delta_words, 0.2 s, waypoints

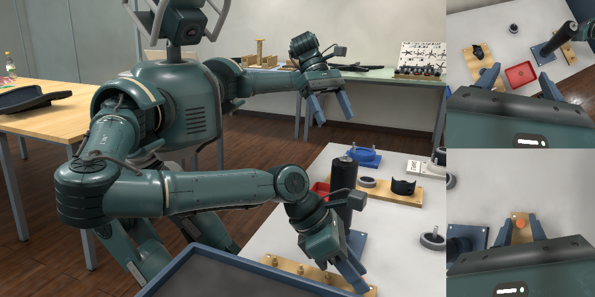R 225 423 505, 61 77 -17, -24 -2 -97, 35. L 272 241 870, 29 76 -58, -89 0 -45, 80. Base. Camera 1245, 0 35 94, 100 1 0

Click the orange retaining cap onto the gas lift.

R tipaway 0 L right 0 B500500500
